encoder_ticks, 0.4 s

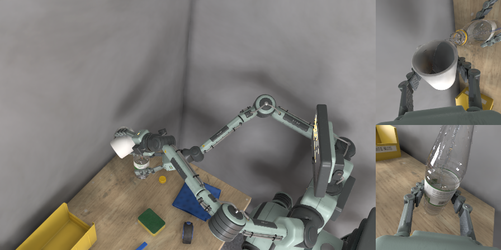R joints 103 -2 -119 74 23 -32 -77, 746 229 68, 78 53 -34, 56 -83 0, 60. L joints -41 140 44 82 103 -41 127, 772 276 242, 76 -8 -64, -65 -3 -76, 77. Torso joints 248. Camera 139 961 1402, 32 -58 -75, -84 -55 7
3225,2026,696,2893,2308,1688,1168,60,1577,3643,2551,2975,3218,1579,3490,77,248

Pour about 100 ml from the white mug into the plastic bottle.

3225,2026,695,2894,2308,1687,1167,57,1562,3630,2586,2983,3167,1559,3508,68,248
